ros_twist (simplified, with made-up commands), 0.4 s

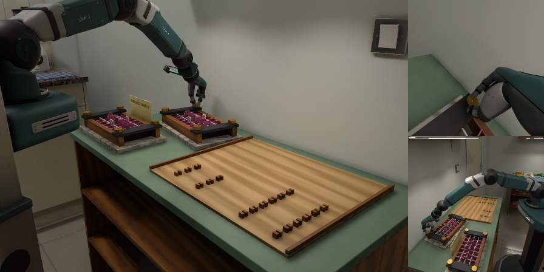R 819 -15 899, 6 12 -99, 98 -20 4, 9, tips 11 30 124, 16 64 125, 7 45 63. Base. Camera -422 -719 1254, 83 45 -33, 47 -88 -1

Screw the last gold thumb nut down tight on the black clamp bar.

twist: {linear: {x: -0.002, y: -0.004, z: -0.003}, angular: {x: 0.00, y: 0.00, z: 0.00}}
gripper: {position: 0.000}
thumb: {thumb_x: 0.005, thumb_y: 0.000, thumb_z: 0.002}
index: {index_x: 0.000, index_y: 0.000, index_z: 0.000}
middle: {middle_x: 0.000, middle_y: 0.000, middle_z: 0.000}
cmd_vel: {linear: {x: 0.000, y: 0.000}, angular: {z: 0.000}}
